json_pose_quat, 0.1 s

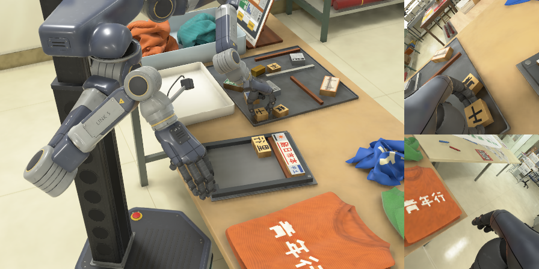R 302 -440 266, 0 0 -100, 82 -57 0, 96, tips 15 -12 123, 21 106 124, 4 106 125, -13 107 122, -28 104 102. L 418 184 30, 0 0 -100, -88 -48 0, 35, tips 15 -21 124, 24 -71 126, 7 -71 125, -9 -40 59, -21 -39 54. Base. Camera 497 -1331 1063, -15 79 -60, 99 16 -4
{"right": {"position": [0.302, -0.440, 0.266], "rotation": [0.002, -0.887, -0.462, -0.001], "gripper": 0.096, "thumb": [0.015, -0.012, 0.123], "index": [0.021, 0.106, 0.124], "middle": [0.004, 0.106, 0.125], "ring": [-0.013, 0.107, 0.122], "little": [-0.028, 0.104, 0.102]}, "left": {"position": [0.418, 0.184, 0.030], "rotation": [0.001, -0.860, 0.511, 0.000], "gripper": 0.035, "thumb": [0.015, -0.021, 0.124], "index": [0.024, -0.071, 0.126], "middle": [0.007, -0.071, 0.125], "ring": [-0.009, -0.040, 0.059], "little": [-0.021, -0.039, 0.054]}, "base": [0.000, 0.000, 0.000]}

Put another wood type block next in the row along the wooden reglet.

{"left": {"position": [0.418, 0.183, 0.048], "gripper": 0.021, "thumb": [0.016, -0.033, 0.122], "index": [0.023, -0.064, 0.125], "middle": [0.006, -0.065, 0.124], "ring": [-0.010, -0.041, 0.057], "little": [-0.021, -0.040, 0.052]}}
